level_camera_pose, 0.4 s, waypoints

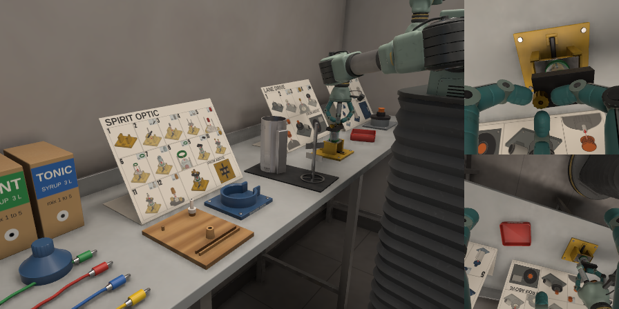R 737 87 1444, 0 100 0, -79 0 -61, 142, tips 0 -82 147, 71 41 147, -71 41 147. L 437 327 1389, 0 100 0, -32 0 -95, 24, tips 0 20 132, 17 -10 132, -17 -10 132. Base. Camera 458, 0 32 95, 100 1 0
R684522611500600500421500439142t500500500i500500500m500500500 L609582597500600500468500405024t500500500i500500500m500500500 B500500500

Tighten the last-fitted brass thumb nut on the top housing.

L609582597500600500468500405014t500495500i496502500m504502500
